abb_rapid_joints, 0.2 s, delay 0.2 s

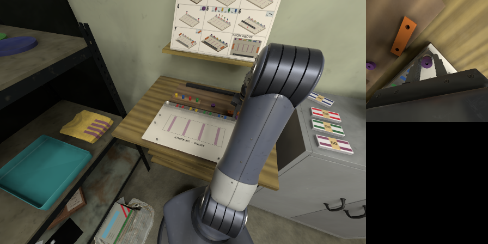R joints 39 32 85 0 63 -156, 412 -284 56, 0 0 -100, -89 -45 0, 32. Torso joints 379. Base. Camera 15 131 601, 63 -18 -76, -28 -96 0
MoveAbsJ [39.1,31.8,85.2,0.3,63.0,-155.9], vmax, fine, tool0;
g_MoveTo 31.8;
Set_torso [378.6];
Set_base [0.0,0.0,0.0];

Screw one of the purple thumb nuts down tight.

MoveAbsJ [39.0,31.9,85.1,0.3,63.1,-166.7], vmax, fine, tool0;
